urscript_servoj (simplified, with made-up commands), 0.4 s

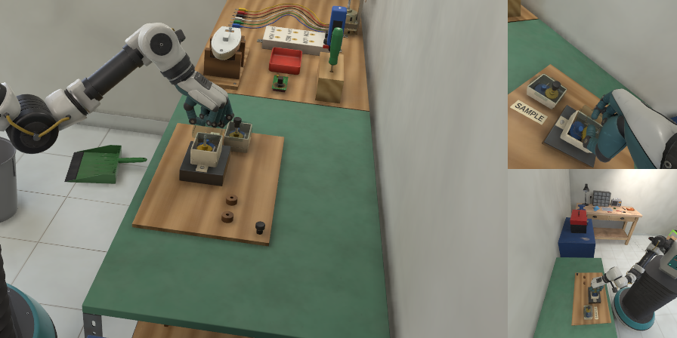R joints 41 -2 89 -22 -92 29, 605 -274 108, 4 1 -100, 81 -58 2, 4, tips 18 33 106, 18 60 108, 6 45 62, -10 43 56, -22 42 50. Torso joints 294. Base. Camera 52 -1354 791, 45 71 -54, 87 -48 9
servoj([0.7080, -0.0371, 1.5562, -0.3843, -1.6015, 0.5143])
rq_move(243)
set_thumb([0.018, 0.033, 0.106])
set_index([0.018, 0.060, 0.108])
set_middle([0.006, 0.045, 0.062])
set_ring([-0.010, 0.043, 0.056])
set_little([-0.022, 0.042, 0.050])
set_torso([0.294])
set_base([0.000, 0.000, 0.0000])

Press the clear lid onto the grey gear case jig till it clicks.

servoj([0.6877, -0.0474, 1.5430, -0.4142, -1.5654, 0.5357])
rq_move(255)
set_thumb([0.018, 0.035, 0.104])
set_index([0.019, 0.054, 0.105])
